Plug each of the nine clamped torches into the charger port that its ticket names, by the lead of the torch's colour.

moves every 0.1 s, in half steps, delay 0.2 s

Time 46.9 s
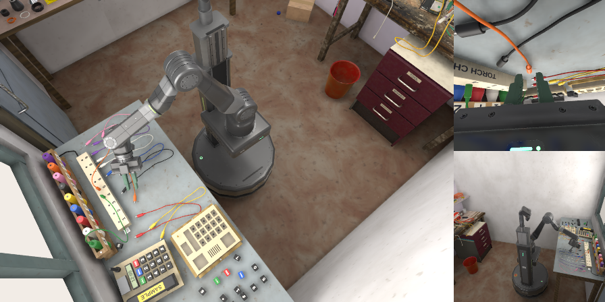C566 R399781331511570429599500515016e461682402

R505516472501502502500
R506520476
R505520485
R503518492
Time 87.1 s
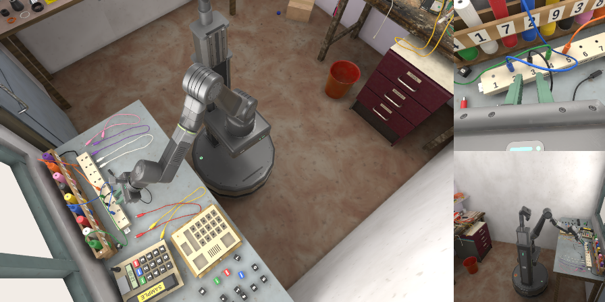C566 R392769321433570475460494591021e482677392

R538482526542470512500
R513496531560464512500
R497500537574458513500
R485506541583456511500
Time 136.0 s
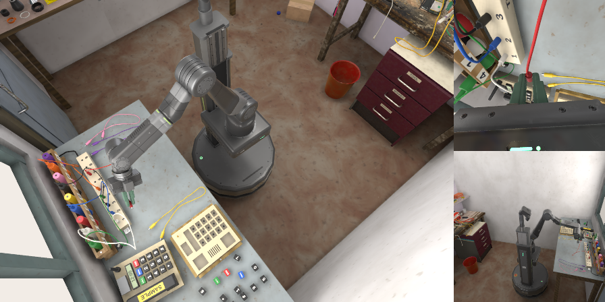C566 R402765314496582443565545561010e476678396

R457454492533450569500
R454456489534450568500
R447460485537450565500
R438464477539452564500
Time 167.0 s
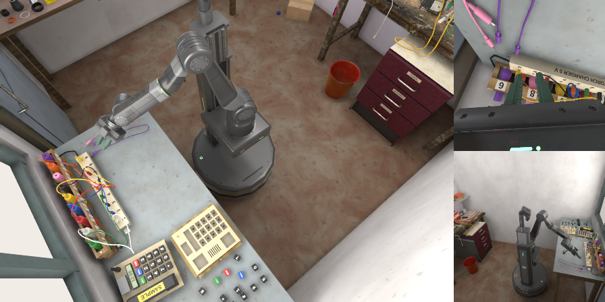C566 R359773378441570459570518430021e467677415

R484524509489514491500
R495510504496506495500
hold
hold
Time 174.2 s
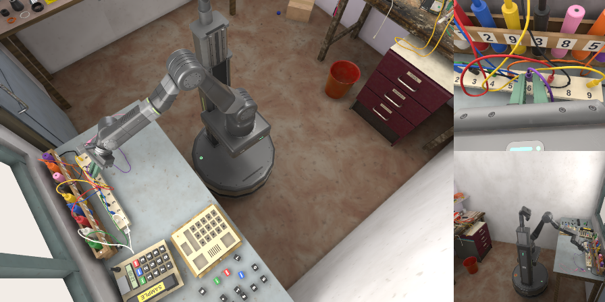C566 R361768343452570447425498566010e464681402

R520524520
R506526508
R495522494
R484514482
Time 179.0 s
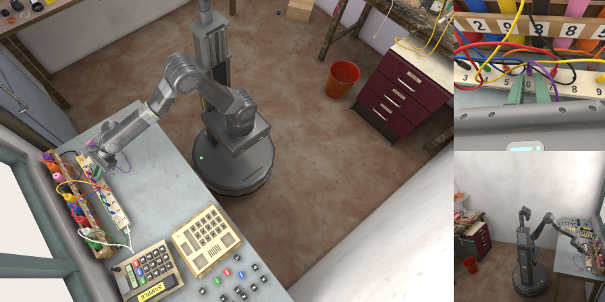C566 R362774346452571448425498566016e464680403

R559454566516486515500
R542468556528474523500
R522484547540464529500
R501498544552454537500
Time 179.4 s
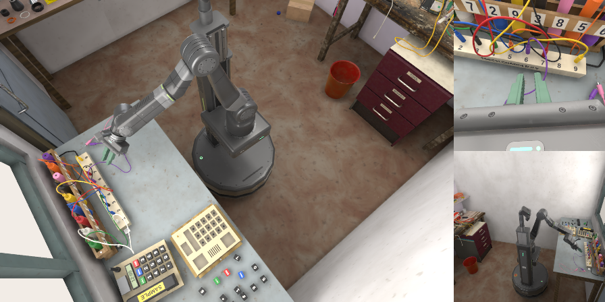C566 R373765358449571451421485559016e476673411

R488504547562444542500
R479508547568438542500
R475510545569438538500
R472512545570438535500
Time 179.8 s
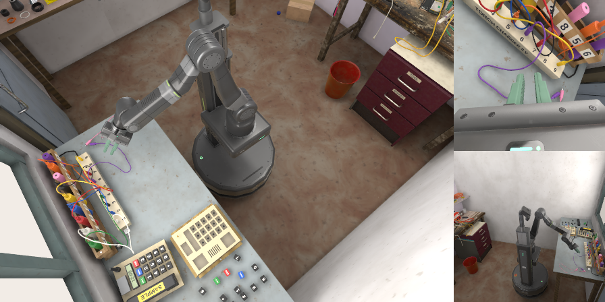C566 R372765370445575463419442503016e480672414

R471514543571436534500
R468516540573434530500
R466518540573434527500
R460524539572436523500
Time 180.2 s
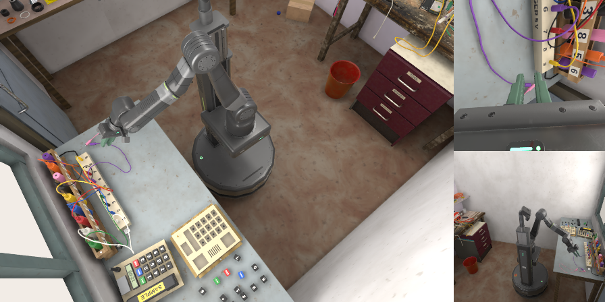C566 R365769379441577476450442436016e475673413

R457530536569438520500
R455536531563442515500
R457538524553452510500
R468532514535470507500
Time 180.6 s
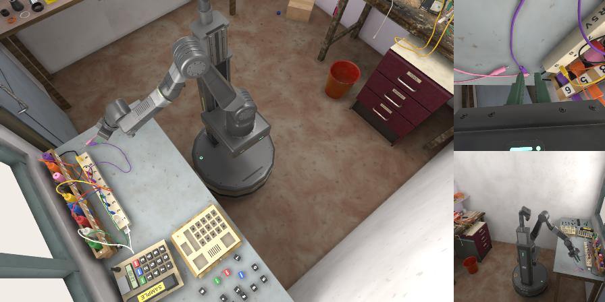C566 R355775387438578488496482402016e465678411

R480520507518484503500
R493508501
R500502500
R503498500500500500500
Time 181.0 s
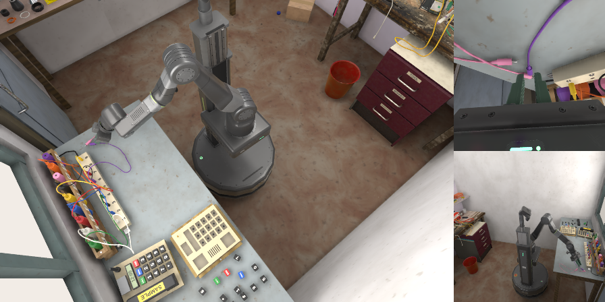C566 R349781389438578492512500401016e459681409

R503498500
hold
R502498499
R492502497
R480508496
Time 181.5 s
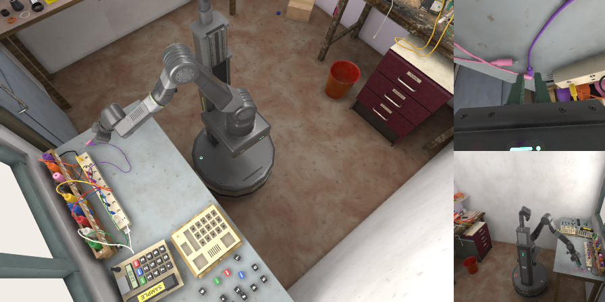C566 R349781389438578492512500401016e459681409

R469520495502498499500
R466526495
R478524495
R493516498
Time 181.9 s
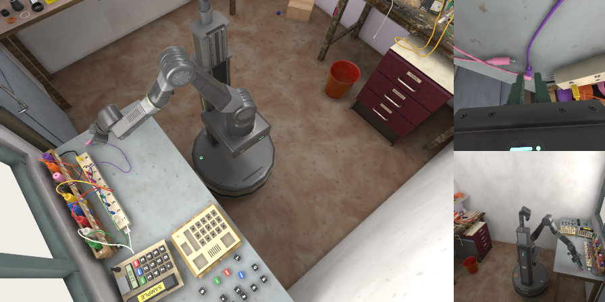C566 R345783388439579492513500401016e455684408

R500508500
R501502502500500500500
R503500500
hold
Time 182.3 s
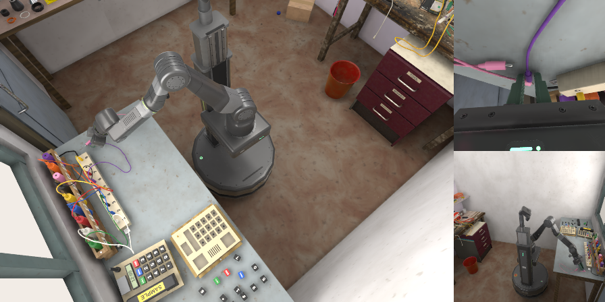C566 R342788388439579492513500401016e451687406

R502498499500500500484
hold
hold
hold
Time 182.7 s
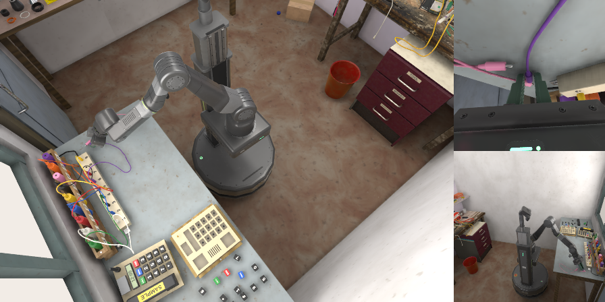C566 R342788388439579492513500401016e451687406

hold
hold
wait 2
R503486500498502501500
R506472500494504502500
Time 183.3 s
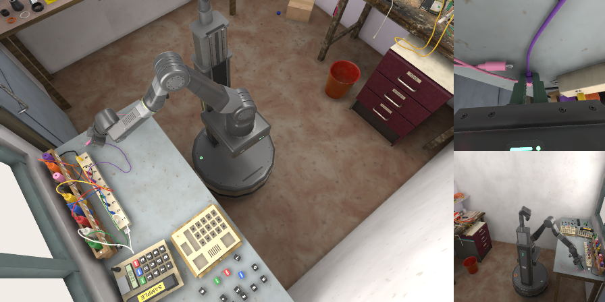C566 R342788388439579492513500401010e451687406

R510450502481516503500
R511434507469532500500
R515428508456548495500
R512432505444560490500
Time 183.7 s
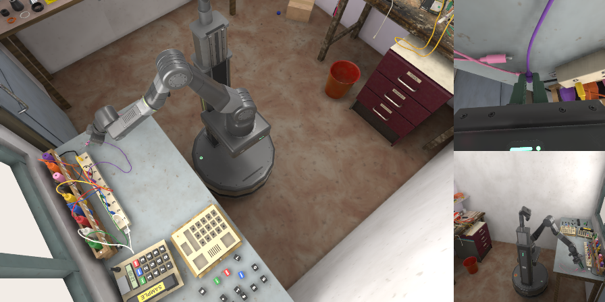C566 R343780388437577490504490401010e456683409

R504440499437564488500
R496450493435564485500
R488454486432562482500
R484456482432560479500
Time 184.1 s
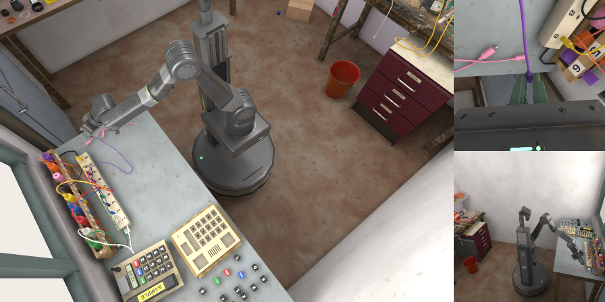C566 R344768389437577486466457417010e462680412

R483460480432560476500
R482462479431558475500
R476462475431556472500
R474464472432554469500
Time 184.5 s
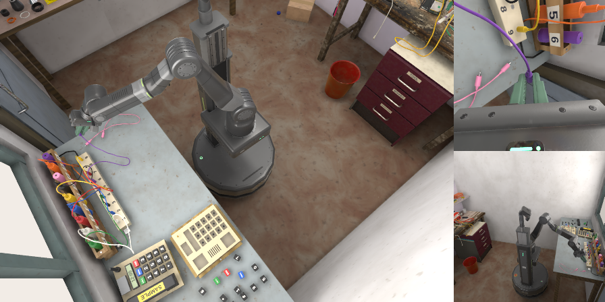C566 R340757385441576473426435480010e461680414

R469468466430552468500
R461468460432548466500
R446476446439538468500
R434488435445530473500
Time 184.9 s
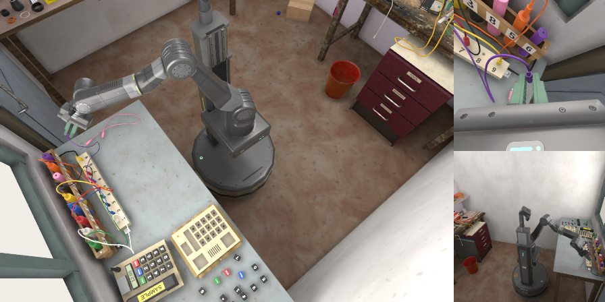C566 R334751379444572460418456536010e456682414

R433502434459520483500
R442508442474510491500
R461510460486504496500
R481510477493500501500
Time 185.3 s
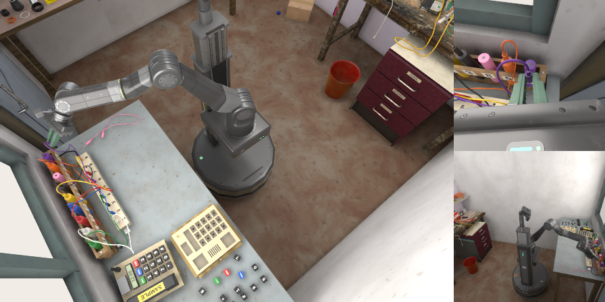C566 R319749364447564444425496566010e440695409

R494504490
R500500497500500500500
hold
hold
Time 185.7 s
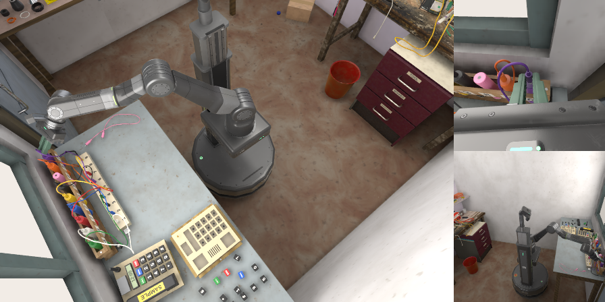C566 R314751360447561441425499567010e437698408

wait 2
R502500499498502501500
R500502500497502500500
R502506499
R502510499
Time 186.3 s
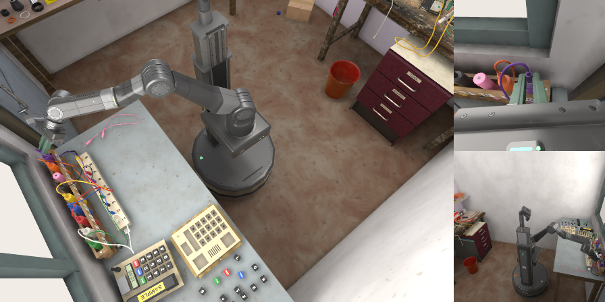C566 R314751360447561441426500567010e437698408

R503516500
R503522500
R503526500
R502532499
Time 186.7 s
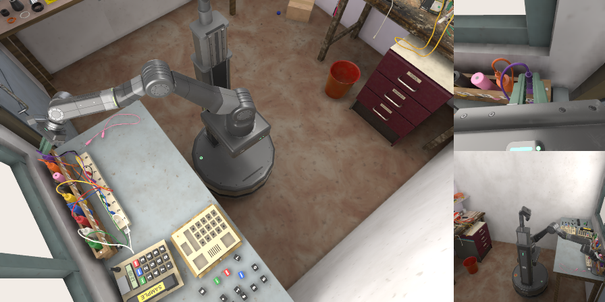C566 R314753360446560441426501567010e436699408

R502534499
R503530500
R503522500503500495500
R503512500
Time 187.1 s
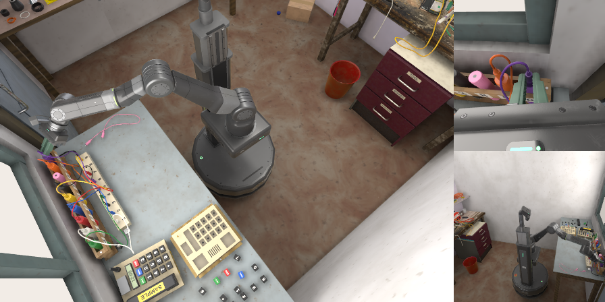C566 R314755360445559440426500567010e436699408

R503502500
R503494500
R503492500
hold
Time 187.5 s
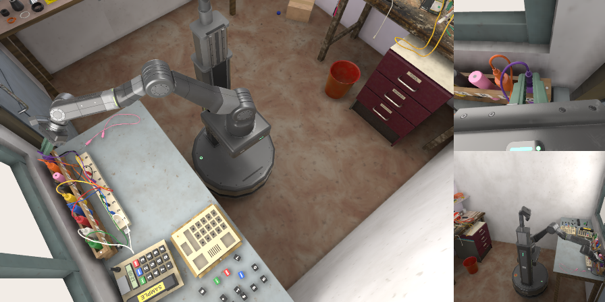C566 R314754360447560441426501567010e436699408

hold
R503496500
hold
hold
hold
R503496500500500500511
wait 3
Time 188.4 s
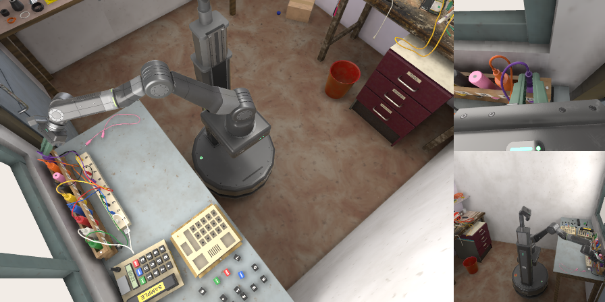C566 R313754360447561441426501567010e436699408

hold
hold
R507498502
R515492511500502500500
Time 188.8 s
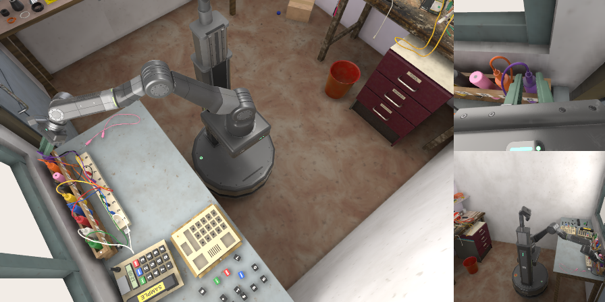C566 R313754360447561441426501567021e436699408

R526482528499504498500
R543474547499506496500
R560470564497512490500
R575468578493518482500
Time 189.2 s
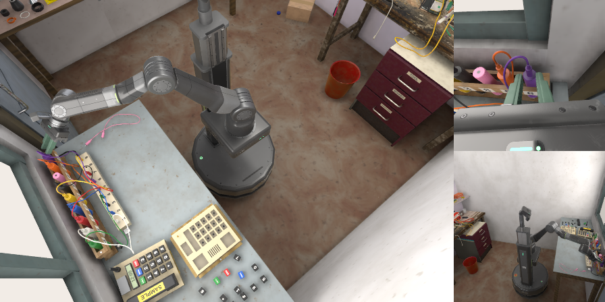C566 R319751366447562442428503569021e441693411

R579474583488528476500
R572488578477538467500
R560504564466548458500
R543516550457558450500
